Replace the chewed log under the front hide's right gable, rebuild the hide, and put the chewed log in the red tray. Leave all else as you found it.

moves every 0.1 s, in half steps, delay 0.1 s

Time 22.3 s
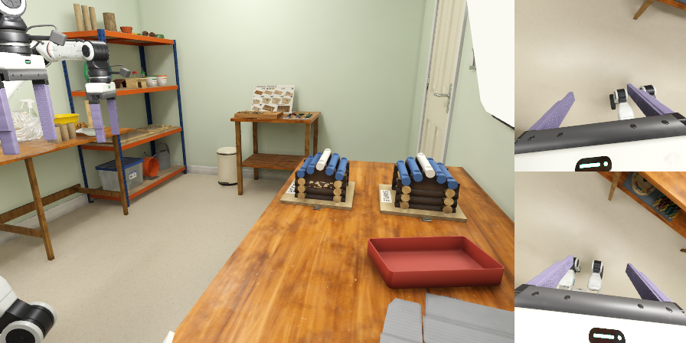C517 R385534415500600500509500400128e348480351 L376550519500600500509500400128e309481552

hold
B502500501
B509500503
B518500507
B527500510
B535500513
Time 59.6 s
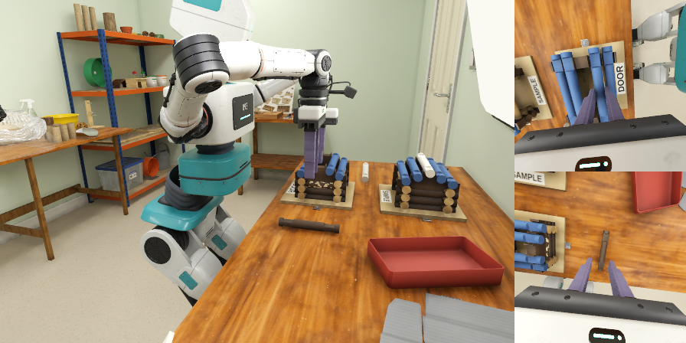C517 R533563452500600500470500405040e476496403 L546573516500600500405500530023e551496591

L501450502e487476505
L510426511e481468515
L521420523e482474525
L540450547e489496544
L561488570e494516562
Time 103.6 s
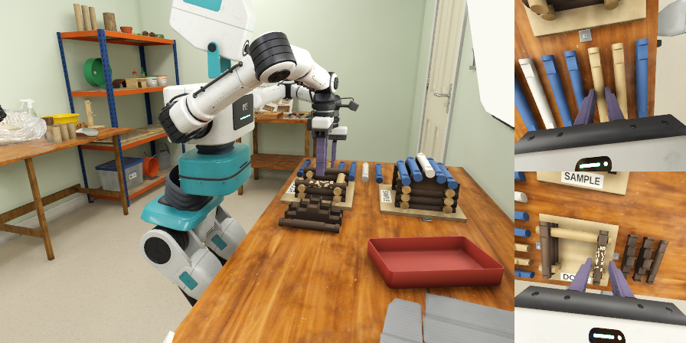C517 R548576495500600500469500405040e508493433 L570598576500600500405500531028e533520641

hold
hold
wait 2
R501518502 L498484501
R501534502500498500500 L500464504
R498540501 L506448515
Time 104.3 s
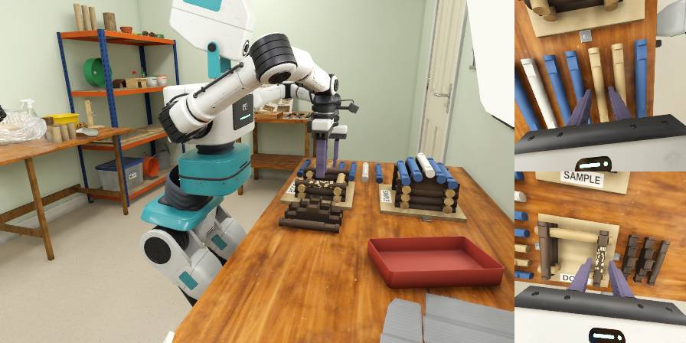C517 R548579496500600500470500405040e509493433 L570595576500600500405500531040e533520641

R498538501500500500478 L510438528
R500530500 L512436537
R500518500 L510440537
R500510500 L509456531
L507472519
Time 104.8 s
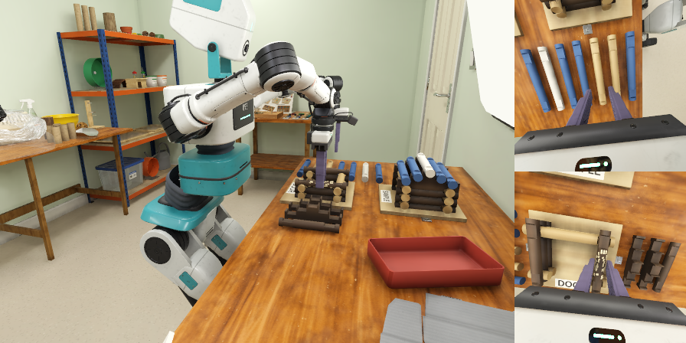C517 R548587496500600500470500405023e511497434 L572579584500600499405500531040e528518644

L505486509
hold
R500502500500500500495
hold
R500498500
R499480498
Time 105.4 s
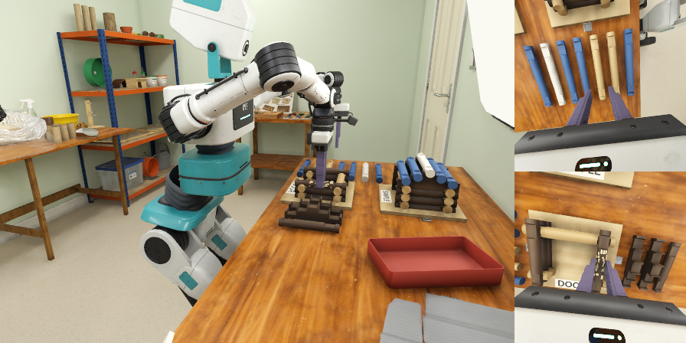C517 R548586496500600500470500405023e511498434 L573576586500600500405500530040e527518645

R499460494
R495458464e472478472
R489470431e456484446
R484486412e449498432 L500500500
R482498404e447510428
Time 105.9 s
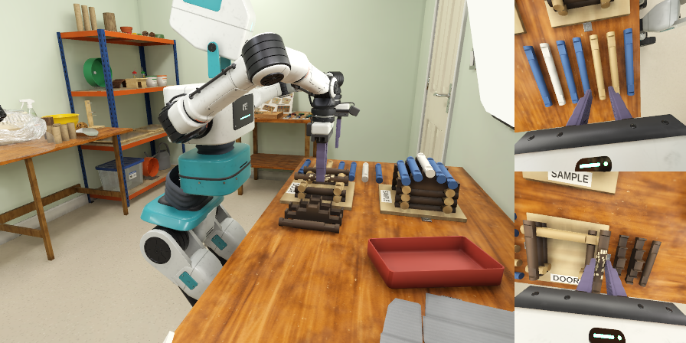C517 R546578485500600501470501405023e505494427 L573576586500600500405500531040e527518645

R483504401e444514430
R482504399e440516436
R483504401e438518442
R481504402e438522446
R483506401e437522452
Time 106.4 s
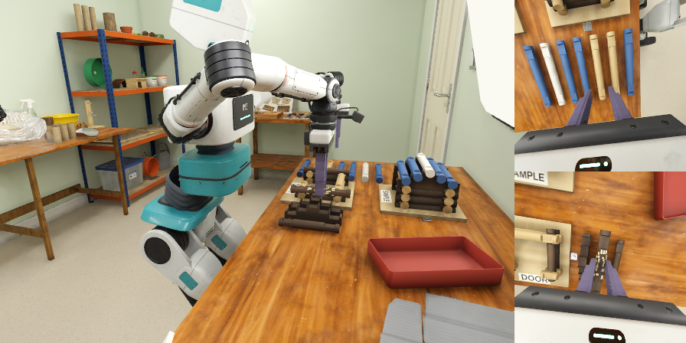C517 R541579458500600501470501405023e488498408 L573576586500600500405500530040e527518645

R484510403e440524459
R485530413e448530464
R487552430
R493568461
R498570488
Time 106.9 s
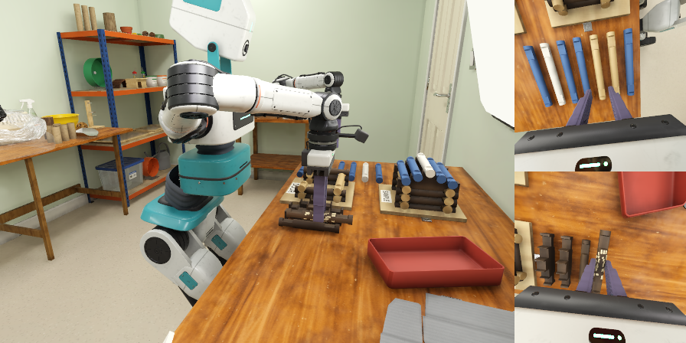C517 R536588435500600501470501405023e473507397 L573576586500600500405500530040e527518645

R500554500
R501534502499500498517
R500516500
hold
hold
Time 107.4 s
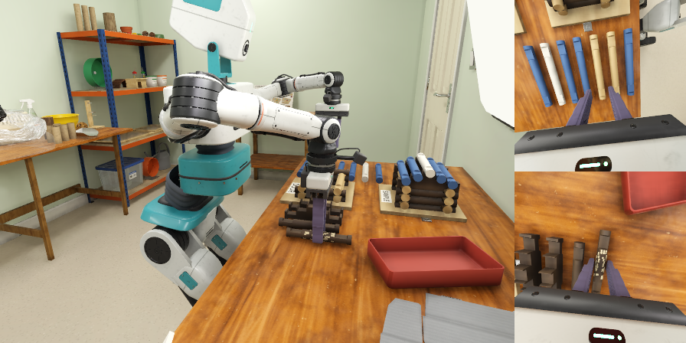C517 R536599434500600500470500405040e474512396 L573576586500600500405500530040e527518645

hold
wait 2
R500484500
R501466502
R497450513e497476506
R493446526e500470509
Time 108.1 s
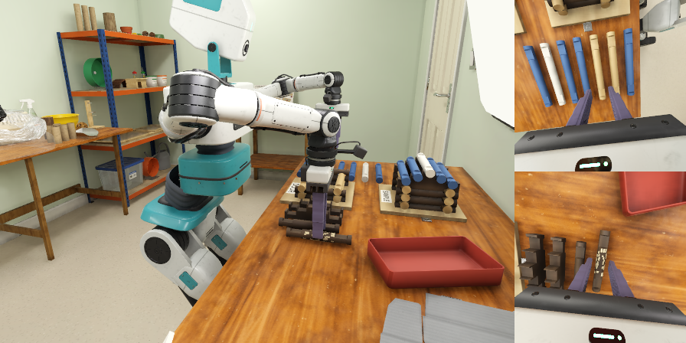C517 R536594435500600500470500405040e474511396 L573576586500600500405500530040e527518645

R489466548e510476511
R486492564e523484515
R487502554e523490513
R492504536e515494508
R496504518e509498504
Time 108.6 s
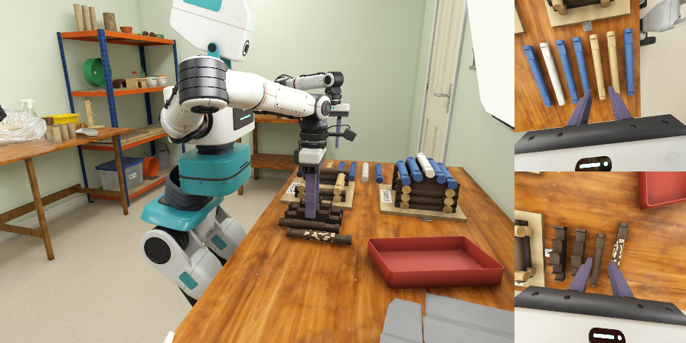C517 R533588447500600499470500405040e477505399 L573576586500600500405500530040e527518645

Re503500501
hold
hold
R497516499
R496532500503500501500
R496540500
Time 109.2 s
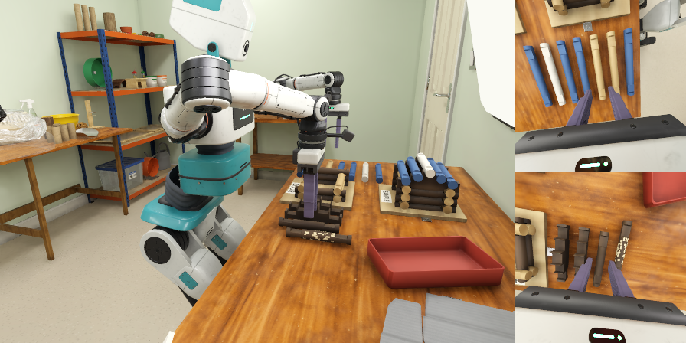C517 R533590449500600500470500405040e479505399 L573576586500600500405500530040e527518645

R497538499500500500479
R498530501
R500518500
R500508500
R500502500
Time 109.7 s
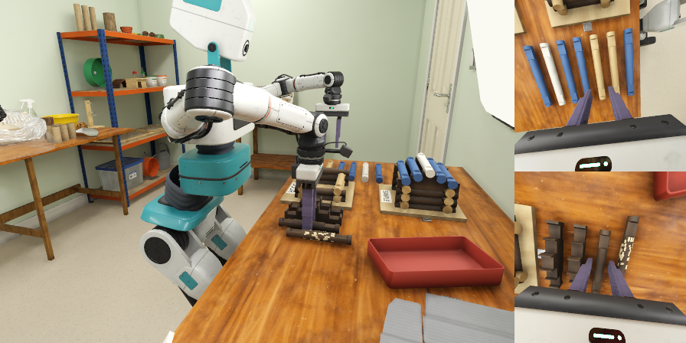C517 R532598449500600501470501405028e480509399 L573576586500600500405500530040e527518645

R500502500
hold
R500502500500500500494
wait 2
R500478500 L496512488
R500452500e488474504 L493526477
R503426505 L487540466
R506412515 L486546460e520496483
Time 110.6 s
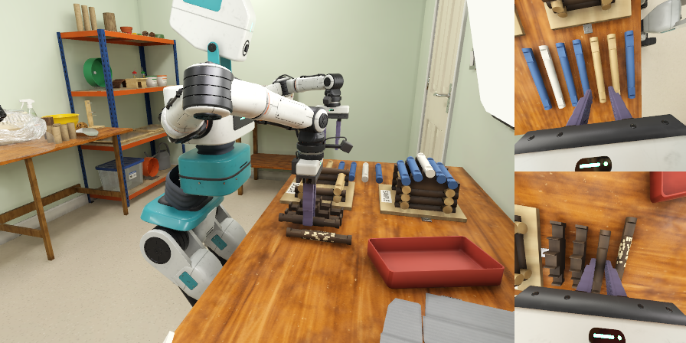C517 R532593449500600501470501405023e479506399 L572579584500600500405500531040e528518644

R513428543 L489540465
R524456573 L493526477
R530480593 L496514488499502498500
R531494599e572474566
R533498598e568478571 L500500500500500500500
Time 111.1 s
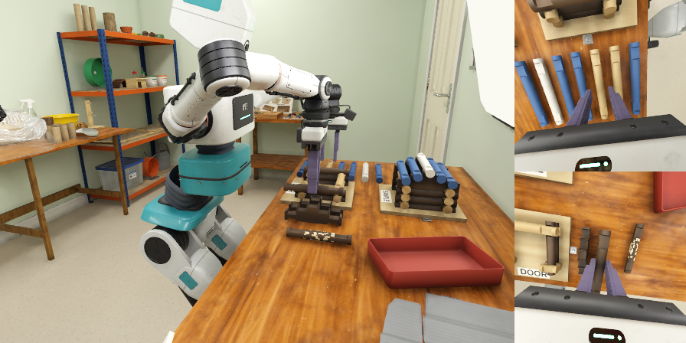C517 R537577464500600500470500405023e488497408 L570588576500600500405500531040e532518641

R533498598e564486573
R533500598e561492574
R531502590e553496572
R521510566
R512520537
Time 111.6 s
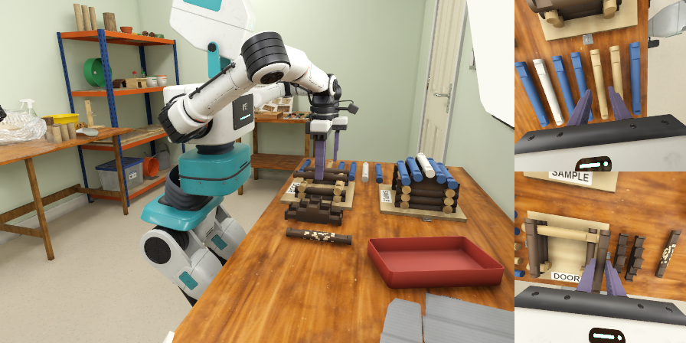C517 R546577491499600500470500405023e506493429 L570588576500600500405500531040e532518641

R506516515
hold
hold
hold
R501510497 L500516500
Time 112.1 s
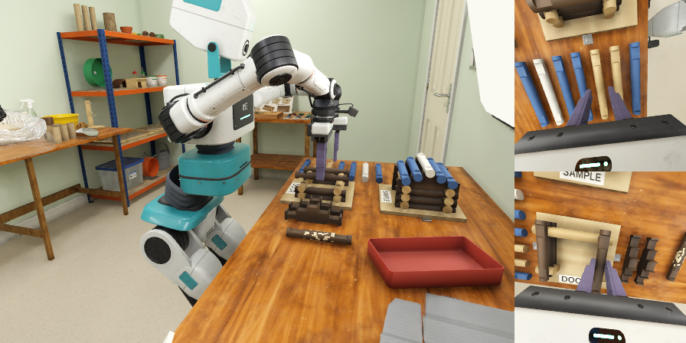C517 R548580496500600501470501405023e509495433 L570588576500600500405500531040e532518641

R501518497 L498532501
R500520500 L498540501
R500518500 L500540500500500500479
R500516500 L500530500
R500516500 L500518500
